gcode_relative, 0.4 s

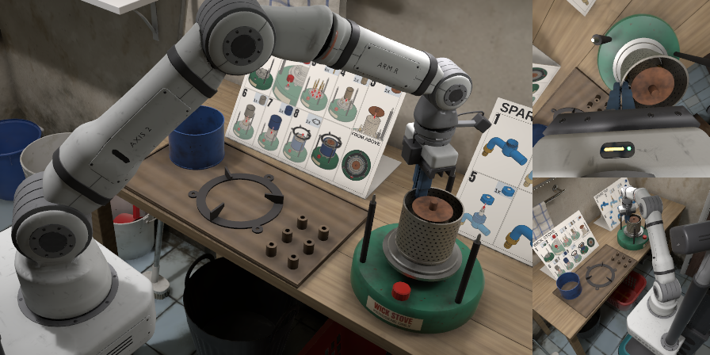R 589 -362 194, 0 -1 -100, -58 -82 0, 3. Base. Camera -295 -703 884, 63 50 -60, 64 -76 4

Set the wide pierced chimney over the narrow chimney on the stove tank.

G91 G1 X0.1 Y-0.1 Z-5.4 A0.0 B0.0 C0.0 S0.0
